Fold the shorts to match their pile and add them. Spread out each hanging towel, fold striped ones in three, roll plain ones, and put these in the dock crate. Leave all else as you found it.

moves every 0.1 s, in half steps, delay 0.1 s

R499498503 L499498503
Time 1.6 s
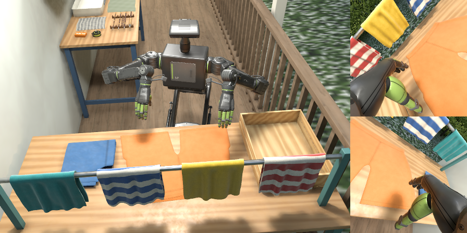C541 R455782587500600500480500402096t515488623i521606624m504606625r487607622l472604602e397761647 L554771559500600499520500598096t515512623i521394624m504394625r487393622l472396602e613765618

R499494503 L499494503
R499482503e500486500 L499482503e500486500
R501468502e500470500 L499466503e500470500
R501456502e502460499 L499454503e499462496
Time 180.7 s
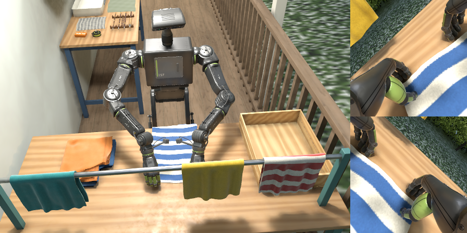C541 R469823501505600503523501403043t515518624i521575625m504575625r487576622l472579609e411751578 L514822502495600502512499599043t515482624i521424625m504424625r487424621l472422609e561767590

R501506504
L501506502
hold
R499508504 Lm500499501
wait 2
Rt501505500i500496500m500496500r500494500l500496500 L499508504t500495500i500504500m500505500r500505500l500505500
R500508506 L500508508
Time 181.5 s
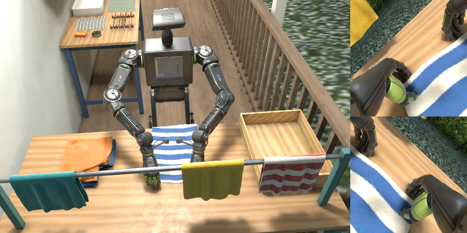C541 R469823501505600503523502403042t515518624i521575625m504575625r487575622l472578609e411751578 L514822502495600502512499599042t515482624i521425625m504425625r487425621l472423609e561767590

R499506509i500496500m500496500r500494500l500496500 L501506510i500504500l500505500
R499506509t501505500i500496500m500496500r500494500l500496500 L500506508t501495500i500504500m500505500r500504500l500505500
R499508509i500496500m500496500r500494500l500496500 L500508508t500496500i500504500m500505500r500504500l500505500
R499506509t501499500i500496500m500496500r500494500l500495500 L500506508t501496500i500504500r500504500l500505500
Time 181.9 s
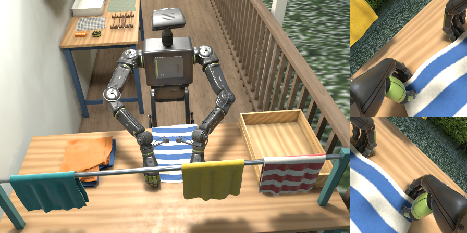C541 R469823502505600503523502403031t514523624i521569625m504569625r487566622l472572609e410751578 L514822503495600502512499599031t514477624i521430625m504432625r487431621l472430609e562767591

R499506511i500496500m500496500r500494500l500495500 L501506510t501496500i500504500m500505500r500504500l501505500
R501506510i500496500m500496500r500494500l500495500 L501508510t501496500i500504500m500505500r500504500l501506500
R499506511i500496500m500496500r500494500l500494500 L499506511t501496500i500504500m500505500r500504500l500506500
R499506511i500495500m500496500r500494499l500494500 L499506511t501496500i500504500m500505500r500504500l500505500
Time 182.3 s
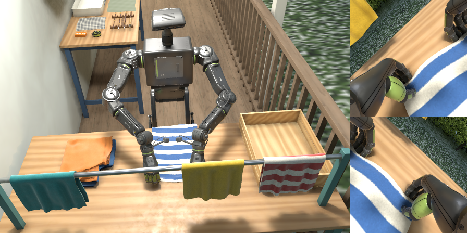C541 R469823503505600503523501403025t515525623i521565625m504564625r487559622l472566609e409751578 L514822505495600502512499599021t514473624i521435625m504438625r487436621l473437609e563768591

R499506511i500495500m500496500r500494499l500494500 L501508510t501497500i500504500m500505500r500504500l500505500
R499506511i500495500m500496500r500494500l500494500 L499506511t501497500i500504500m500505500r500504500l500506500
R499506511i500495500m500496500r500495500l500494500 L499506509t501497501i500504500m500505500r500505500l500505500
R497508511i500495500m500496500r500495500l501494500 L500506508t501498501i500504500m500505500r500505500l500506500
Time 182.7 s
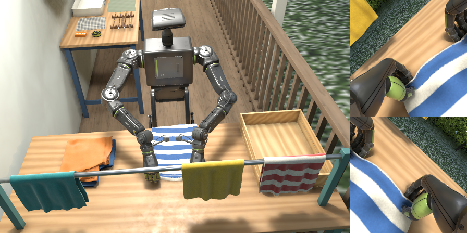C541 R469823505505600503523501403019t515525623i521559625m504560625r487552622l472558610e408751579 L514822506495600502512499599011t514468624i521439625m504444625r487441621l472444609e565768592

R497508511i500495500m500496500r500495500l501494500 L501506510t501497501i500505500m500505500r500505500l500506500
R497506511t500495501i500495500m500496500l500494500 L499508511t501496500i500505500m500506499r500505500l500506500
Ri500494500m500496501l500494500 L499508509t501495500i500505500m500506499r500505500
R498508507i500494499m500496500 Lt501494500i500506500m500507499r500505500
